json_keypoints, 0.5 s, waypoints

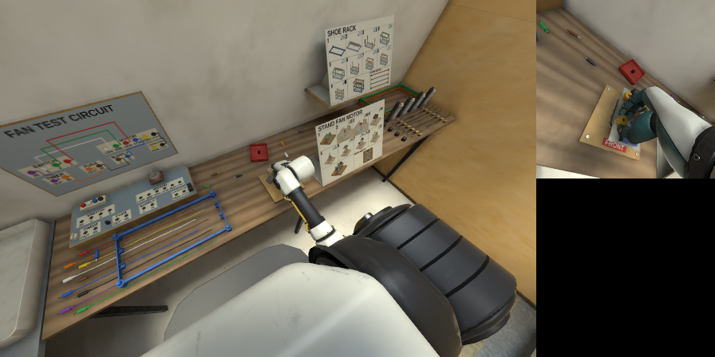R 422 -302 895, -1 0 -100, 99 -10 -1, 15, tips 14 32 124, 24 63 125, 6 61 125, -10 42 57, -22 41 51. Base. Head -29 55. Camera 53 -38 1553, 50 -28 -82, -49 -87 0
{"arm": {"points": [422.6, -302.5, 1015.0, 404.6, -300.6, 895.1, 438.9, -304.2, 894.9], "thumb": [14.0, 32.4, 124.3], "index": [23.6, 62.7, 125.3], "middle": [6.0, 61.3, 125.2], "ring": [-9.6, 41.6, 56.6], "little": [-21.7, 41.3, 51.3]}, "base": [0.0, 0.0, 0.000], "head": [-0.507, 0.958]}

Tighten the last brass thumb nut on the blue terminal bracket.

{"arm": {"points": [423.2, -300.8, 1018.3, 402.7, -309.7, 898.4, 442.2, -292.8, 898.1], "thumb": [13.4, 28.6, 124.4], "index": [23.7, 67.0, 125.2], "middle": [6.0, 65.4, 125.3], "ring": [-9.8, 41.1, 56.9], "little": [-21.7, 40.4, 52.2]}}
